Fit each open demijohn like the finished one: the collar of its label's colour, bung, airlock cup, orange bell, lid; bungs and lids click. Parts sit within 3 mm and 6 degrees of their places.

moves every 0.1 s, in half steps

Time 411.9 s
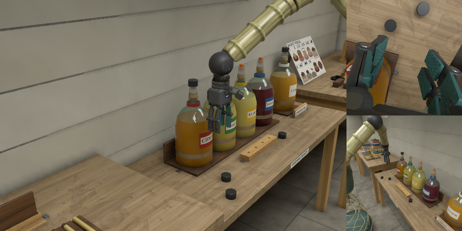C521 R535627545500600500432500427058e630501575

R520596452e454522477
R519598454e451526475
R519598456e447530471
R518598458e445534470
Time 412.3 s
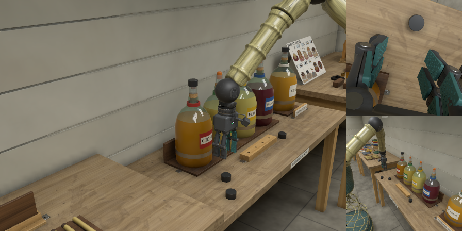C521 R540648535500600500432500427058e619507569

R518600461e443538466
R514592465e446536465
R511578473e454534471
R508554483
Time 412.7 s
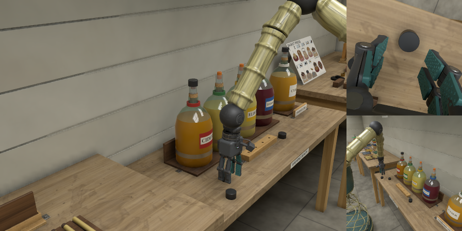C521 R543668528500600500432500427058e607515562

R506536489
R502516494
hold
hold
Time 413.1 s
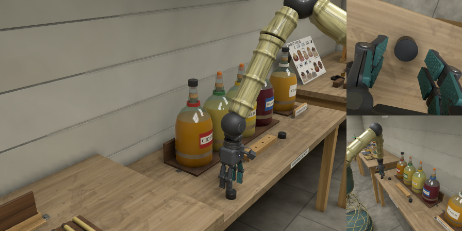C521 R543673526500600500432500427058e605517560

hold
R500514497
R501528493
R501536493
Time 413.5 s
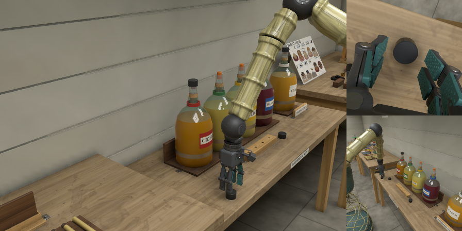C521 R543676526500600500432500427058e603519558

R500534497e481524495
R500530500e486526505
R500524500e491522508
R501516498e495514506
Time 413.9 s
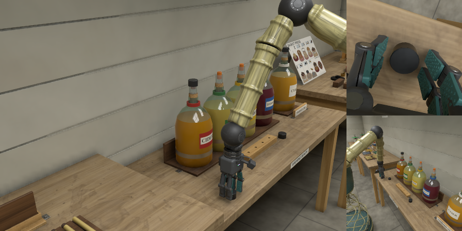C521 R543683525500600500432500427058e600524559

hold
hold
R500498500500500500471
hold
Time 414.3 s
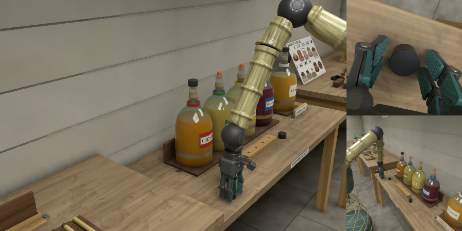C521 R543683525500600500432500427055e599524559

hold
hold
hold
hold
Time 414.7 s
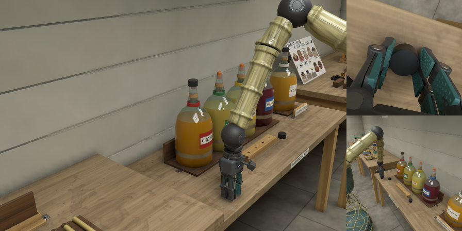C521 R543683525500600500432500427038e599524559

R502484501
R501466506
R501448518
R500436533e543468539
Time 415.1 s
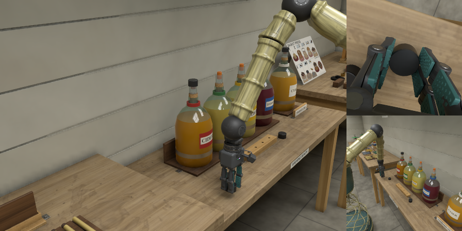C521 R544675528500600500432500427038e603520561

R500422548e558464553
R503416558e565464556
R502414562e569464554
R502414565e570466550
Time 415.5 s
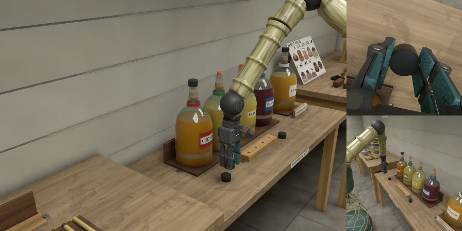C521 R544656541500600500432500427038e617512572

R501414567e570470547
R500416568e566474542
R501418570e564476538
R502416572e564478535
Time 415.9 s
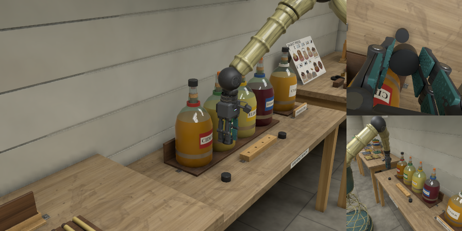C521 R544638556500600500432500427038e632505582

R502418572e561482532
R502420572e558486530
R502422572e554488525
R500420574e551488522
